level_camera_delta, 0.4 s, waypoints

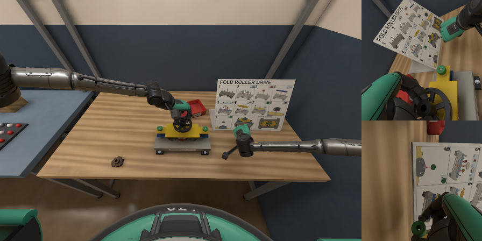R 355 553 370, 74 64 19, -26 1 97, 12, tips 15 29 124, 15 66 125, 6 45 63, -10 43 56, -22 42 50. L 9 429 375, 2 100 0, -83 1 -56, 24, tips 15 -26 124, 24 -66 125, 7 -65 126, -10 -43 56, -22 -42 51. Base. Head 0 47. Camera 606, 0 75 66, 100 0 0

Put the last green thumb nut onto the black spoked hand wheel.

R500500500500500500488t501516495i503484495m500500500r500500500l501500500 L500507500500500500485t501482495i498510497m500509497r500500500l501501501 B500500500 E500499
